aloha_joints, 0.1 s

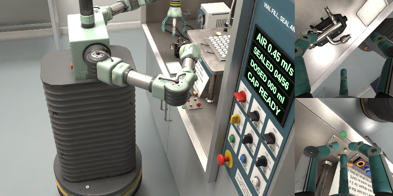R joints 89 47 -86 114 -127 114 111, 453 -216 75, 1 0 -100, -15 99 0, 24, tips 0 -20 146, 17 10 146, -17 10 146. L joints 83 47 -63 83 -135 135 -120, 533 295 146, -7 -23 -97, -28 -93 24, 121, tips 0 68 147, 59 -34 147, -59 -34 147. Torso joints 256. Base. Camera -28 -1459 1093, 18 76 -62, 98 -22 1
[1.450, 0.820, -1.097, 1.440, -2.357, 2.364, -2.097, 0.85, 0.000, 0.068, 0.147, 0.059, -0.034, 0.147, -0.059, -0.034, 0.147, 1.552, 0.813, -1.500, 1.992, -2.223, 1.986, 1.946, 0.17, 0.000, -0.020, 0.146, 0.017, 0.010, 0.146, -0.017, 0.010, 0.146, 0.256, 0.000, 0.000, 0.000]

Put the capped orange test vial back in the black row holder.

[1.451, 0.818, -1.098, 1.437, -2.358, 2.363, -2.098, 0.85, 0.000, 0.069, 0.146, 0.059, -0.033, 0.147, -0.059, -0.035, 0.147, 1.515, 0.847, -1.495, 2.020, -2.240, 1.977, 2.011, 0.17, 0.000, -0.020, 0.146, 0.017, 0.010, 0.146, -0.017, 0.010, 0.146, 0.256, 0.000, 0.000, 0.000]
